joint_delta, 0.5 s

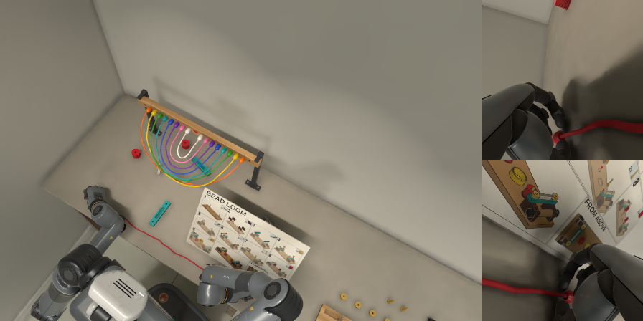R joints 109 40 -127 132 -124 85 -46, 361 -190 2, -1 -36 -93, 94 -32 11, 6, tips 17 30 107, 25 62 108, 6 44 75, -13 40 67. L joints -44 13 10 134 -33 -77 30, 214 536 5, -38 49 -79, -69 -71 -11, 6, tips 17 -30 107, 25 -62 108, 6 -44 75, -13 -40 66. Torso joints 570. Base. Camera 165 -213 1465, 38 25 -89, 66 -75 7

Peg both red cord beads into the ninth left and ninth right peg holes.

R499499499499499500500494t500506501i500492500m500500500r500500499 L501500500499501499499494t500495500i499507501m500500500r500500500 B500500500
